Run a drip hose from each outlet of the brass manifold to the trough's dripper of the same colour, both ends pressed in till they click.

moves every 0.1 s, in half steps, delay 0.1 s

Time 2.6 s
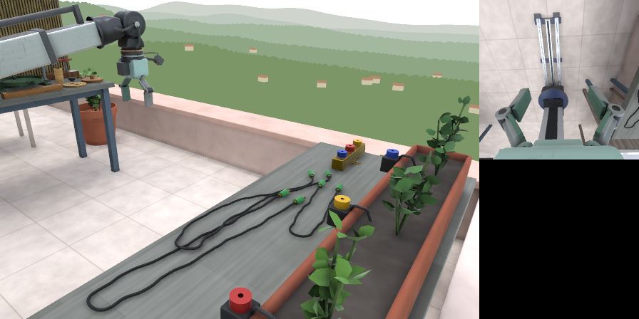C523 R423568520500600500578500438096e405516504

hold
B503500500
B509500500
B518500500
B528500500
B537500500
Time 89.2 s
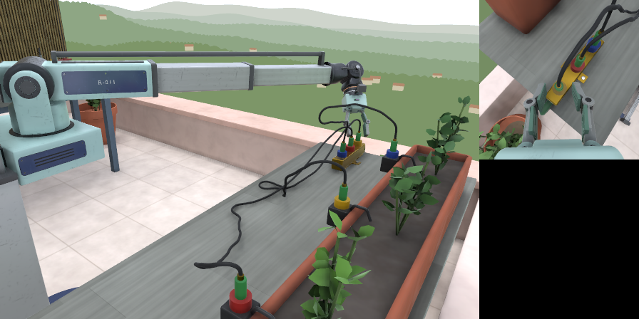C523 R602598543502577436400500497046e578553571

R498468540
R485450547500500500514
R463430544
R440418530500500500540
R427414517
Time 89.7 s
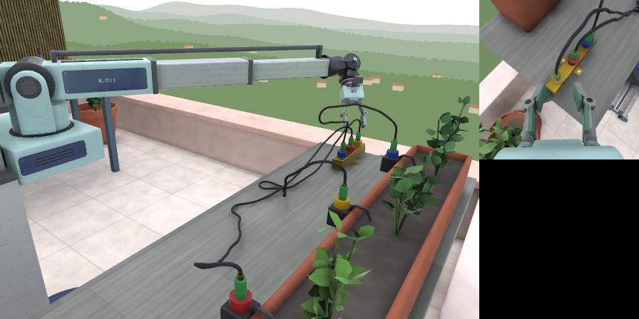C523 R599588551502577436400500497068e573543579

R433426512500500502516
R449442509
R470464506
hold
hold
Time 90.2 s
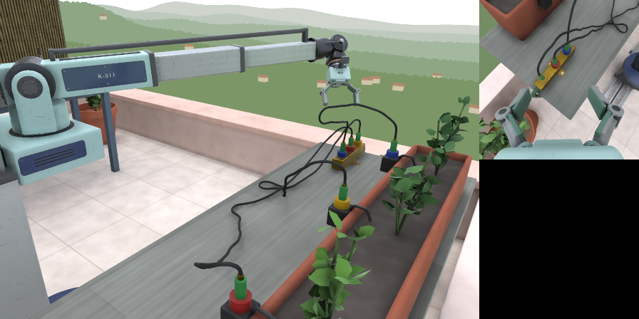C523 R588575554502577436400500497096e564533580

hold
hold
R500500500
hold
hold
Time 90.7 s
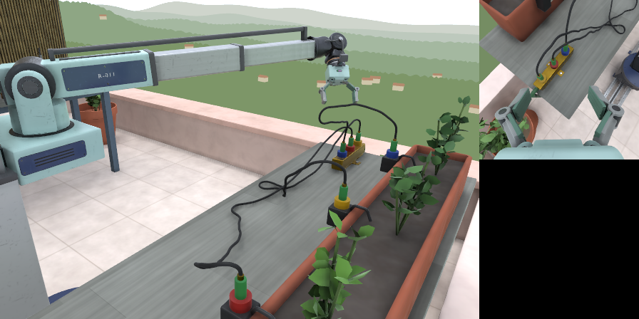C523 R587575554502577436400500497096e564533580

hold
hold
hold
hold
hold
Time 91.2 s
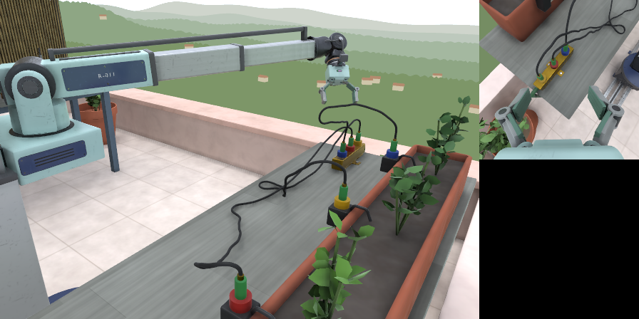C523 R587575554502577436400500497096e564533580

done
